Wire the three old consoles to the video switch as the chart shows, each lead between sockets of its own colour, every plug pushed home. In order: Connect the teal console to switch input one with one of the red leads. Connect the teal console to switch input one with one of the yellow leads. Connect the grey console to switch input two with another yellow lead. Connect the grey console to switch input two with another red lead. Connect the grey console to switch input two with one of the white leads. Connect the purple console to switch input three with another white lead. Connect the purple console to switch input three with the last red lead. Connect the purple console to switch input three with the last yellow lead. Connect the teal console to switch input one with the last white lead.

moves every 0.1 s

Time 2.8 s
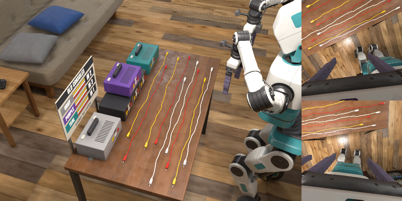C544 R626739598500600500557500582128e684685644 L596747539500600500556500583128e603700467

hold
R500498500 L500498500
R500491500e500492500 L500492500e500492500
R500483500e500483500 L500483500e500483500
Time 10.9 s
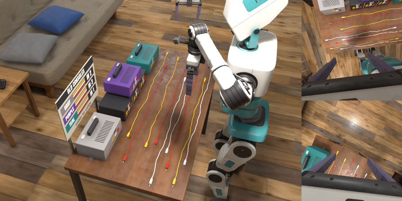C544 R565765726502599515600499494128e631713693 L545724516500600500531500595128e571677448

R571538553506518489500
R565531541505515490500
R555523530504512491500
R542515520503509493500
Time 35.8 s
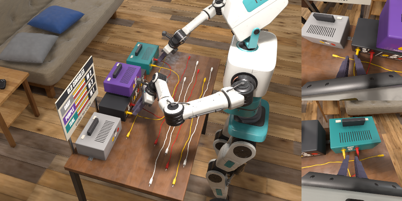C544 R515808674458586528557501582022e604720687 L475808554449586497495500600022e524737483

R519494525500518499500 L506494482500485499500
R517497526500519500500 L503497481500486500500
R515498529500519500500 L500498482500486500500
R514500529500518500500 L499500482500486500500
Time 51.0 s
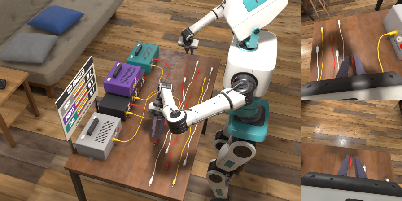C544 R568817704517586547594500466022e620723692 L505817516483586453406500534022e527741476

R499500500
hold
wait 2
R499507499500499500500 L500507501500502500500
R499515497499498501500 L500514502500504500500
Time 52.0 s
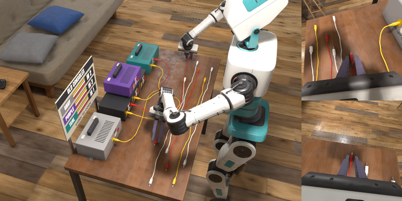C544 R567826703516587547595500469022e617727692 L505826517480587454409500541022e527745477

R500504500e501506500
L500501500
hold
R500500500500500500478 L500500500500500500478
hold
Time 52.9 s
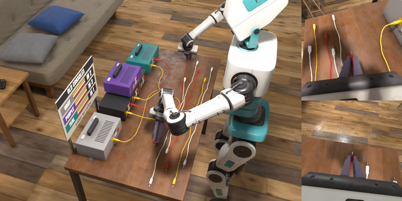C544 R568827703516587547595500469011e617729692 L505827517480587454409500541011e527746477

hold
hold
R498496500500499500500 L498496501500505500500
R495491498500498501500 L496491501500511500500
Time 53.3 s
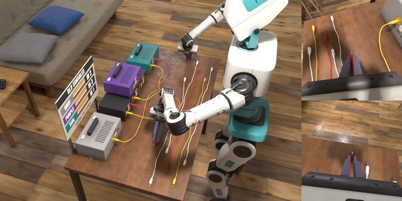C544 R567827703515587547595500469011e617729692 L505827517478587455410500543011e527745477

R489485491500494501500 L493485502500515500500
R483481482499489501500 L490481502500517500500
R476479470499485501500 L488479502500517500500
R473479461499483502500 L487479503500516500500
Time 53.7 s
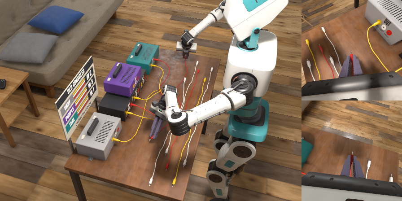C544 R558818693504588548599502488011e616726692 L500818518467587463425500566011e528740472

R472481457499482502500 L486481503500514500500
R472484455499482502500e478492492 L487484503500512500500
R472487454499482502500e476491491 L488486502500511500500
R472488453499482502500e476493490 L488488502500511500500
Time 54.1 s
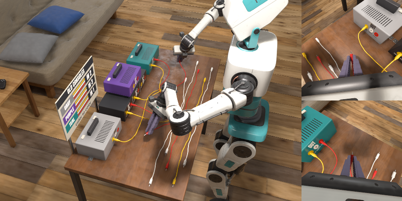C544 R546811673488588546599505515011e607723689 L494811519461587470439500579011e529735468

R472490453499482502500e473495487 L488489502500510500500
R472491452499482502500 L488490502500510501500
R472492452498482502500 L488492502500509501500
R472493452498482502500 L488494502500509500500
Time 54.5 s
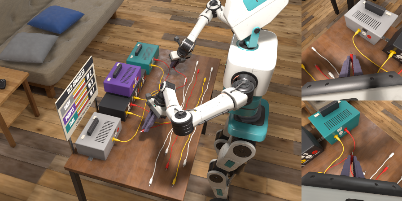C544 R533807652474588540591508542011e595721682 L489807520456586476451500587011e530731465

R471494452499482503500 L487493503500509500500
R471495452499482503500 L487494502500509500500
R470497452498481502500e476497478 L487497502500508500500
R469498452498481502500 L486498503500509500500
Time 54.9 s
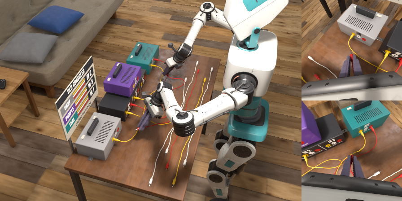C544 R521805633463588531577511562011e583720673 L484805521454587481462500593011e531730463

R469500453499481502500 L484500503500510500500
R468502454499482503500 L483502504501511501500
R467507456499482503500 L482507504500512501500
R466510460498482503500 L481511504500515500500
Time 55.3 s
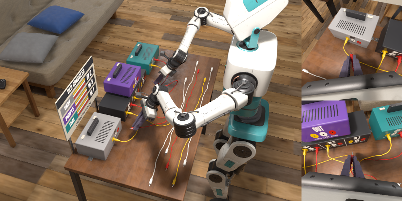C544 R507806613453587518557514581011e574722662 L477806523451586489478500598011e532730461

R469513471498484502500 L481513505500517500500
R475515482499486502500 L483515505500518500500
R481515492499488502500 L486515504500519501500
R486513499499490502500 L488513503501519501500
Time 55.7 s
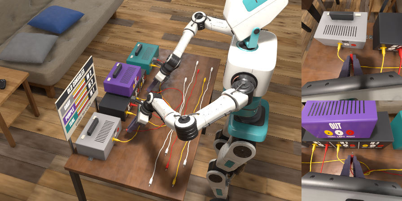C544 R495813604448585506537516591011e570727657 L469813525450586502505501600011e534732459

R490510501499493501500 L491509503501518500500
R492508502500496501500 L493507502500517500500
R494506502 L494506501500512500500
R496504502 L496504501500507500500
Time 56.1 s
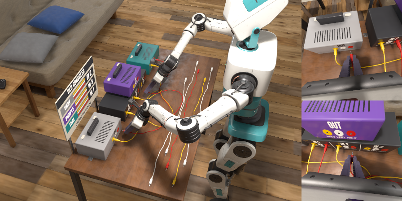C544 R491816605447585502530517594011e570729658 L465816526452586515530500595011e536732456

hold
hold
R500500500 L500500500
hold
R499500500 L499500501
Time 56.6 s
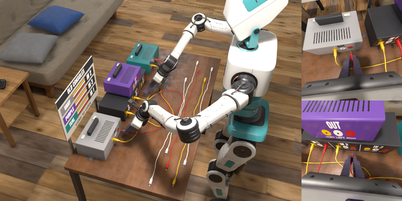C544 R491817605447585502531517594011e570730657 L465817526452586516532500595011e536732456

R493500502 L494501502
R487500504 L488502504
R487500504 L488502504
R490500503 L490500503
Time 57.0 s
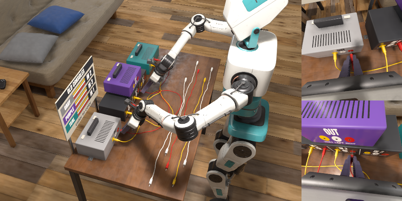C544 R486817606447585502531517594011e569730656 L461817528452586516532500595011e534733459

R491499503 L491498502
R490498504 L488497503
R486497505 L486497505
R485496505 L485496505e494497509
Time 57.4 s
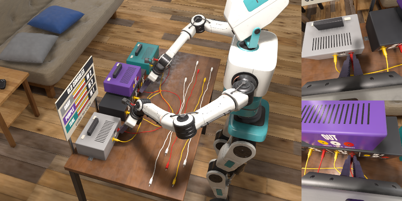C544 R484817607449586501531517594011e569730655 L458817528454587515531500595011e532733462

R486497505 L486497505e496496506
R488497504 L489497504
R496498502 L496498502
R500499500 L500499500
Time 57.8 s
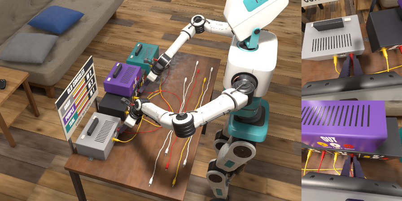C544 R483817607448586501531517594011e568731654 L457817529454587515531500595011e531732463

R501500500 L501500500
hold
hold
R501499500500500500511 L501499500500501500511
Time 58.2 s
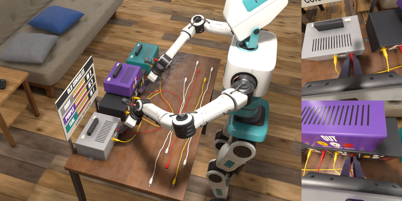C544 R483817607447585502531517594011e569731655 L458817529452586516532500595011e532732462

hold
hold
hold
hold
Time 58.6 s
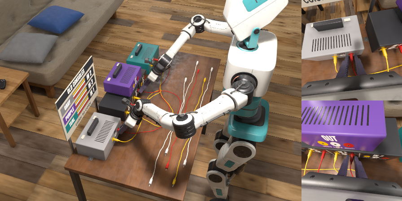C544 R484816607447585501531517594022e569731655 L458817529452586516532500595022e532732462

hold
R502498500 L501498499500499500500
R506494500 L505493498500497500500
R513489504500502500500 L511488496500494500500
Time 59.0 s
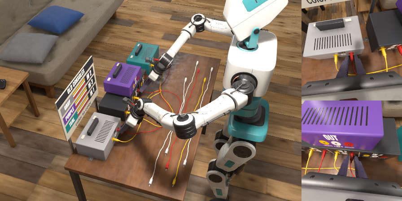C544 R485815608447585502531517593022e569730656 L459815528452586515529500596022e533731461

R521486510500505499500 L516486494500489500500
R528485519500509499500 L520486492500485500500
R535487528501514498500e515484521 L523487490500484500500
R540490535501517498500 L525489489500484500500
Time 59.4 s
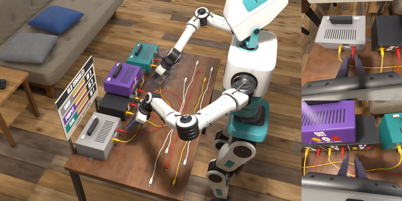C544 R497809615449585509543517589022e575724664 L467809525450586506511500599022e535730457

R541493538501518497500 L524492489500484500500
R540495540501519497500 L524495489500485499500
R539497540501519497500 L523498489500486499500
R539499541501519497500 L523499489500487499500
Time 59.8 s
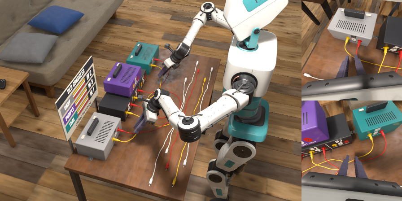C544 R517806634457587524569514571022e584721674 L479807519450586493485499599022e536729455

R539500542501519497500 L522500490500487500500
R539501542502519497500 L522501490499487500500
R539502541502519497500e524496517 L522502489499487499500
R539503541501518497500 L522502489500486499500
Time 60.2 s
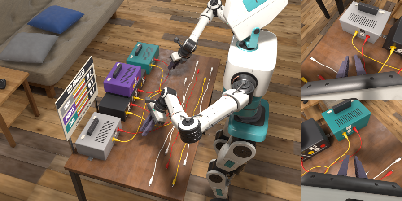C544 R534806652468588536586511549022e596720683 L489807514453586483465500594022e537730455

R539504541501518497500 L523503489500486500500
R539505540501519497500 L524505490500486500500
R540506540502519497500 L523505490500486499500
R540507539502518498500 L523506489500486499500
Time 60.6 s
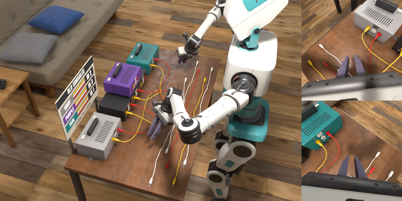C544 R552809669483588544597507524022e609722689 L499809510458587474446499584022e537732455

R540507539501518498500 L524507489500485500500
R540508537501518497500 L525508489500484500500e497504505
R539509533501518497500e529504506 L526510489500483499500
R535509527501517498500e523501504 L524510490500482499500
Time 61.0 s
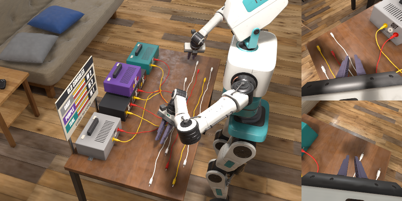C544 R569813685499588548600503497022e625724693 L510813504466587464427499568022e536734456

R530509520501515498500 L521510491499482499500
R524509513501514498500 L517509493499481500500
R518508507501513498500 L513508495500481500500
R511506503501512498500 L510506496501482499500
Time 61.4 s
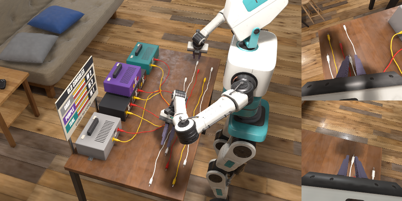C544 R579816690511587548597501476022e629725694 L517816502477587455411500545022e535738459

R507504499501510499500 L507504497500483499500
R504502499501507499500 L504503499500488500500
L501501500500495500500
L500500500
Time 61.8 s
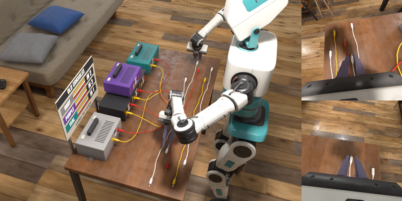C544 R580817689516587547595500468022e627726694 L519817501484587453405500531022e534739461

L500500500500500500500
hold
R500504500 L499503500500500500496
R500511500 L499510501
R500517500 L499517501500499500500
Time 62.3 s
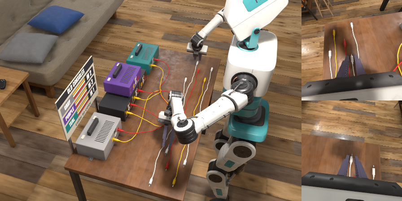C544 R580819689516587547595500468022e626726694 L518819501484587453405500531018e534740461

R500521500 L499520500
R500519499 L499518500
R500513500 L499513500
R500507500 L500507500
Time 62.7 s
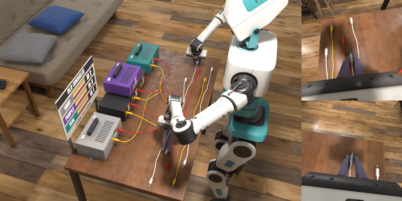C544 R580827689516587547595500468022e623729693 L518827501485587452405500530018e533743463

hold
hold
R500501499499499500478 L500500500500500500482
hold
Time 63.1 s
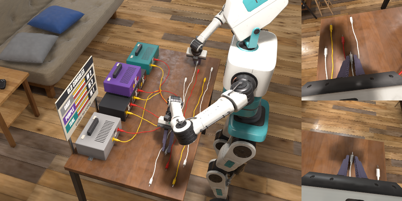C544 R580827689516587548595500469022e623729693 L518827501485587452405500530018e534743463

hold
hold
hold
R500501500500500501500
